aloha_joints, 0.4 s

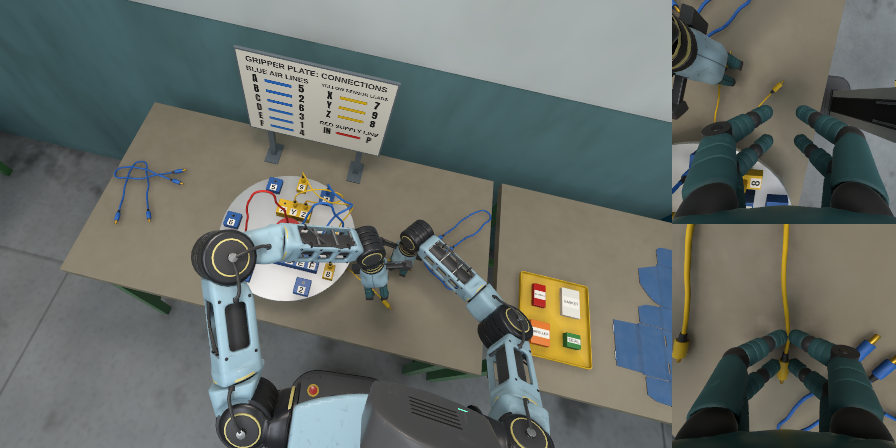R joints 59 17 -72 68 61 -86 59, 527 -81 806, -2 2 -100, 98 -21 -2, 0, tips 18 -4 130, 19 12 130, -19 11 130, -19 -11 130. L joints 121 22 -124 109 126 -49 70, 397 -2 977, -8 -29 -95, -99 -7 11, 23, tips 19 20 131, 19 -19 131, -19 -20 131, -19 20 131. Torso joints 706. Base. Camera 110 141 1939, 42 -1 -91, 13 -99 7
[2.113, 0.382, -2.160, 1.895, 2.195, -0.861, 1.229, 0.21, 0.019, 0.020, 0.131, 0.019, -0.019, 0.131, -0.019, -0.020, 0.131, -0.019, 0.020, 0.131, 1.026, 0.300, -1.249, 1.193, 1.064, -1.502, 1.032, 0.00, 0.018, -0.004, 0.130, 0.019, 0.012, 0.130, -0.019, 0.011, 0.130, -0.019, -0.011, 0.130, 0.706, 0.000, 0.000, 0.000]

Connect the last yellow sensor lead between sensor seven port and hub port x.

[1.929, 0.317, -2.014, 1.664, 2.249, -1.169, 0.553, 0.21, 0.019, 0.020, 0.131, 0.019, -0.020, 0.131, -0.019, -0.020, 0.131, -0.019, 0.020, 0.131, 1.032, 0.306, -1.229, 1.188, 1.094, -1.517, 1.014, 0.00, 0.018, 0.018, 0.117, 0.019, -0.019, 0.111, -0.019, -0.019, 0.111, -0.019, 0.018, 0.111, 0.705, 0.000, 0.000, 0.000]
